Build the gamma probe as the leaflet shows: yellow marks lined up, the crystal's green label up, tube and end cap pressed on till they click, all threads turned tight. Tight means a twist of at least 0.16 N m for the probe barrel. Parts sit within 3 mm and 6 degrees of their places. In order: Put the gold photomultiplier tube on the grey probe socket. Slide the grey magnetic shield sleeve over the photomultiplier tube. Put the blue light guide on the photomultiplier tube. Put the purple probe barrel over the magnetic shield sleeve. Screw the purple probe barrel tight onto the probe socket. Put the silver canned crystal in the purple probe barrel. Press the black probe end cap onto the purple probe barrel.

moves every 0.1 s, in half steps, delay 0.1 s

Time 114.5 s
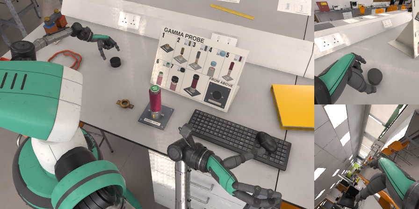C551 R557647314599483502501490401096t515488623i521606624m504606625r487607622l472604602e501726287 L427742535539583460429500430056t515502624i515405626m506457574r490459566l479461559e351683467

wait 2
L502508494t500498500i500502500
L505516489t500495500i500504500
L509526484i500504500
L512530484t500496500i500504500
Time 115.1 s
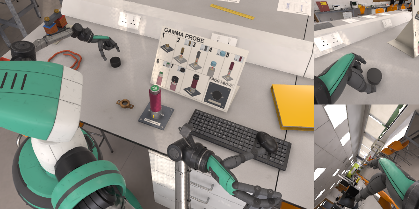C551 R556647314599483502501490401096t515488623i521606624m504606625r487607622l472604602e501726287 L428743534539583460429500430053t515500625i515407626m506457574r490459566l479461559e351683467

L513530485t500497500
L512524487t500492500i501508500m500500498r500500498l500500499
L510518490t500499500i500501500m500500501r500500501l500500501
L508514493m500500501l500500501
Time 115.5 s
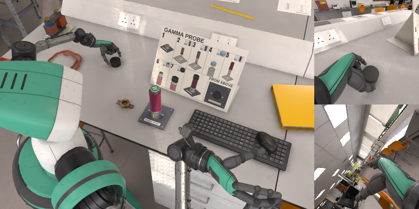C551 R557647314599483502501490401096t515488623i521606624m504606625r487607622l472604602e501726287 L431749531539583460429500430042t515492625i515414626m506457573r490459565l479461559e351683467

hold
L501502498
hold
hold
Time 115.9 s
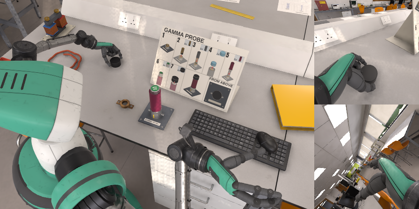C551 R557647314599483502501490401096t515488623i521606624m504606625r487607622l472604602e501726287 L431751530539583460429500430046t515495625i515412626m506457574r490459566l478461560e352683467

hold
Lt500496500i500504500
hold
Lt500496500i500504500
Lt500497500i500504500
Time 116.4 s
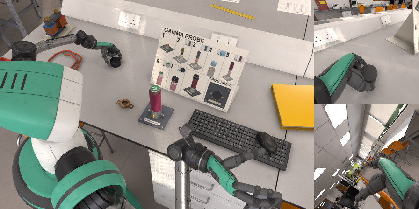C551 R557647314599483502501490401096t515488623i521606624m504606625r487607622l472604602e501726287 L431751530539583460429500430041t515492625i515415626m506457574r490459566l478461560e352683467

Lt500497500i500504500
Lt500497500i500505500
Lt500496500i500505500
Lt500495500i501506500r500500499l500500499
Lt501484498i502516498m500500497r500500497l501500497
Lt502473495i503526494
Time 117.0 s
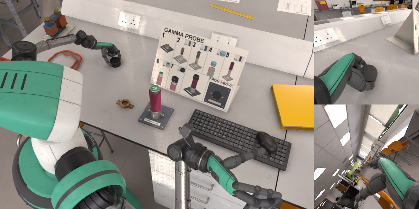C551 R557647314599483502501490401096t515488623i521606624m504606625r487607622l472604602e501726287 L431751530539583460429500430036t515489625i515420626m506457574r490459566l478461559e352683467

Lt502471494i503527493m500500497r500500497l501499497
Lt502469493i503530492m500500497r500500497l501500497
Lm500500497l501500498
Lm500500497r500500497l500500498
